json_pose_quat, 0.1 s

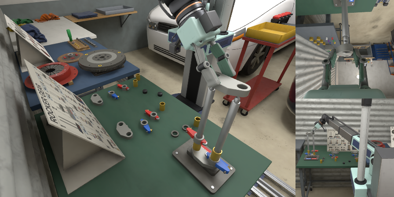R 708 604 1082, 2 70 -71, -100 2 0, 46. Camera 1031 759 1264, -49 -63 -60, -78 62 -2
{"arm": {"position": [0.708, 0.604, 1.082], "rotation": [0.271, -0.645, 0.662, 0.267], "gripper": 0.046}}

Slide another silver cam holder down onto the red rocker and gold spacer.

{"arm": {"position": [0.708, 0.604, 1.077], "rotation": [0.272, -0.645, 0.662, 0.267], "gripper": 0.036}}
